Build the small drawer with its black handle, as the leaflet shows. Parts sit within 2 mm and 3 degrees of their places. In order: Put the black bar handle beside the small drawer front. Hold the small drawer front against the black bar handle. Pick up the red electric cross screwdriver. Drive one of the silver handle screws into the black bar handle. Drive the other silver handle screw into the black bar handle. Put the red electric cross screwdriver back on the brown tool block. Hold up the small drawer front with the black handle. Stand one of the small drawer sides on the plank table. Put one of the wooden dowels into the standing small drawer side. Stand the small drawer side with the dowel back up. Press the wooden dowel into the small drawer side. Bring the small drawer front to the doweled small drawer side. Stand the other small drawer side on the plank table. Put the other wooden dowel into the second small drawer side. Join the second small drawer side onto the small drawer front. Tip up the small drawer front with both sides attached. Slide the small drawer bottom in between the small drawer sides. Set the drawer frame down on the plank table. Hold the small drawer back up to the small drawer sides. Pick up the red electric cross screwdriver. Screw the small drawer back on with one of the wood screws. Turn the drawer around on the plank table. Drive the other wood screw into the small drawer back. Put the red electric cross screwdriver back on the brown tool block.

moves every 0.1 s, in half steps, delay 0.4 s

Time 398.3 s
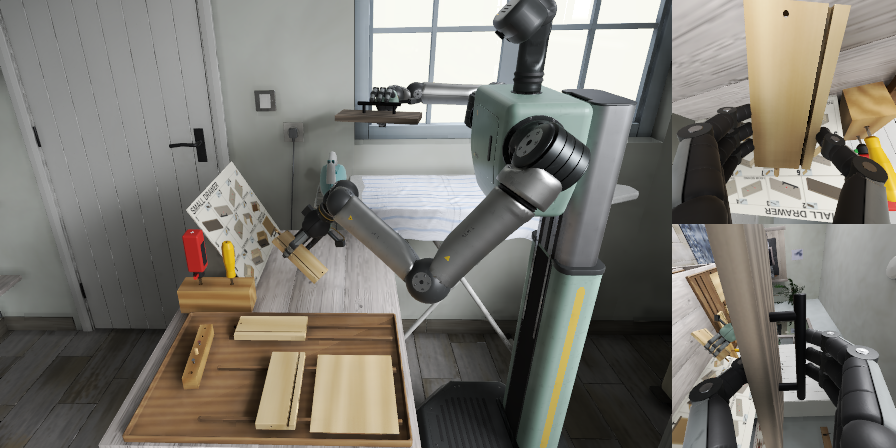C525 R532568614470502405500400498047t500466645i523530646m500530646r477530646e640568664 L467649540435572524459493409068t500545645i523459646m500459647r477459646e546630452

L510490485513500525500
L510492485513498525500
L511494484513496525500
L510494482513498525500e470472539
L510494485515498528500e487510545
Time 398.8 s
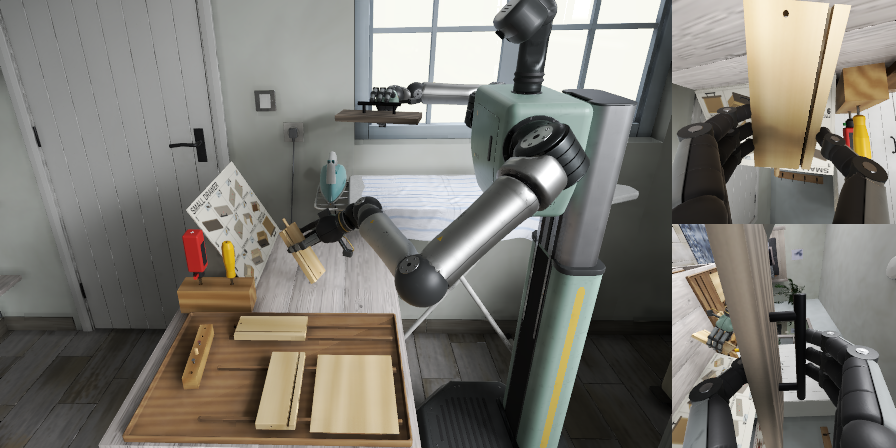C525 R532569614470502405500400498047t500466645i523530646m500530646r477530646e640568664 L471645538418548531462495408068t500545645i523459646m500459647r477459646e534606431

L511494487517498532500e507546543
L513496487517498532500e523566531
L513498487516496530500e534572522
L512508488514498527500e539568514
L509520492510498520500e540560509
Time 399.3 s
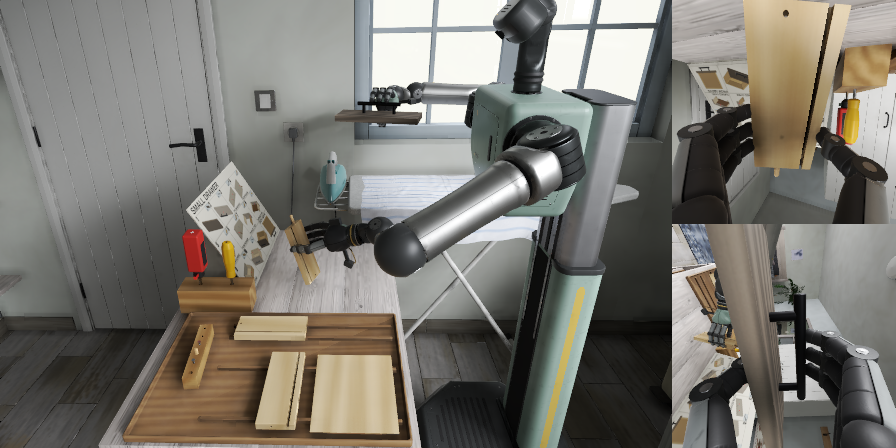C525 R532569614470502405500400498047t500466645i523530646m500530646r477530646e640568664 L473643535409522535464498407068t500545645i523459646m500459647r477459646e529602439

L507526496505498513500e535548507
L505526497503500505500e524530504
L503518498e513516502
L501506497
hold
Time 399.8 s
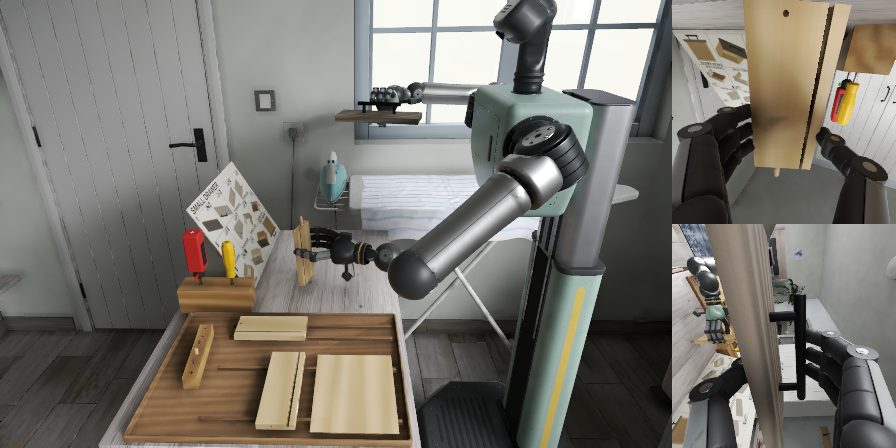C525 R532568614470502405500400498047t500466645i523530646m500530646r477530646e640568664 L475645532406497534466500406068t500545645i523459646m500459647r477459646e538619442

hold
hold
hold
hold
L501498497
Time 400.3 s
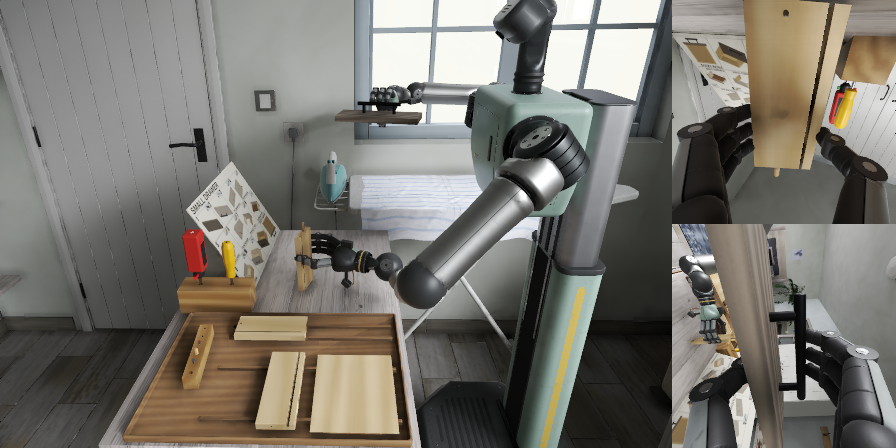C525 R532569614470502405500400498047t500466645i523530646m500530646r477530646e640568664 L475649532406496534465500406068t500545645i523459646m500459647r477459646e540621442

hold
hold
hold
hold
hold
hold
hold
L502498499
hold
hold
hold
hold
hold
hold
hold
hold
hold
hold
Rm500481496
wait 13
L496500500
L492502502498498501500e509512507
hold
L502500499
hold
